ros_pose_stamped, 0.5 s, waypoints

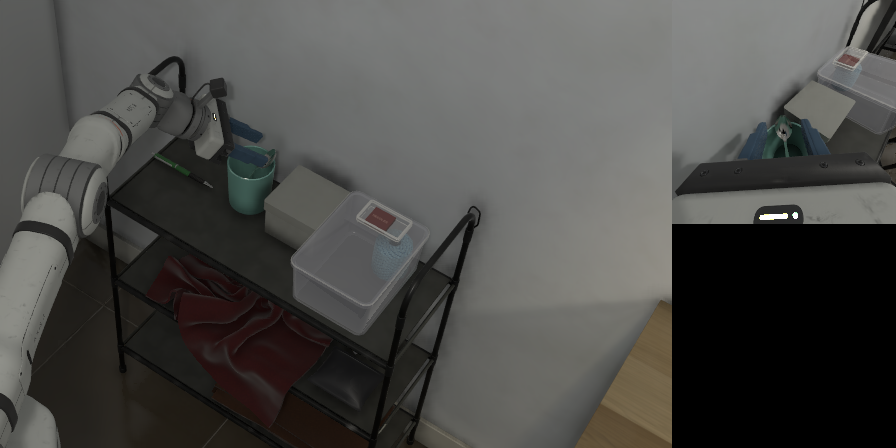R 529 682 135, 82 -1 -57, -1 -100 1, 48. Camera 261 -650 1522, 20 62 -76, 97 -20 9
pose: {position: {x: 0.5292, y: 0.6819, z: 0.1347}, orientation: {x: 0.887, y: 0.000, z: 0.462, w: 0.005}}
gripper: {position: 0.0484}

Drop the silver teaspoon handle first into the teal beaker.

pose: {position: {x: 0.4804, y: 0.6822, z: 0.2068}, orientation: {x: 0.887, y: 0.000, z: 0.462, w: 0.006}}
